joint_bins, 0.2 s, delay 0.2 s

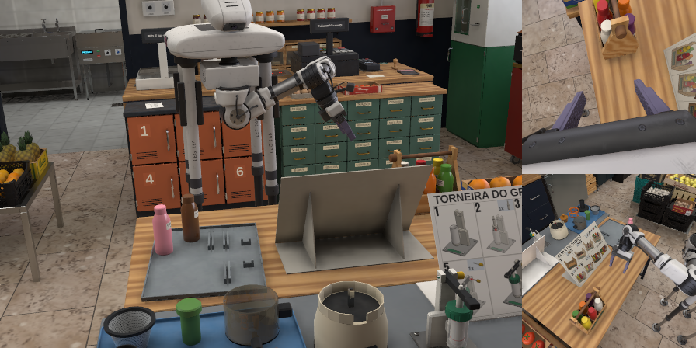R joints -92 112 75 114 93 105 -108, 606 313 268, 3 50 -86, 100 -6 0, 80. Torso joints 600. Base. Camera 2371 -331 776, -93 18 -33, 21 98 -4

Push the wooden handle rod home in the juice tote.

done
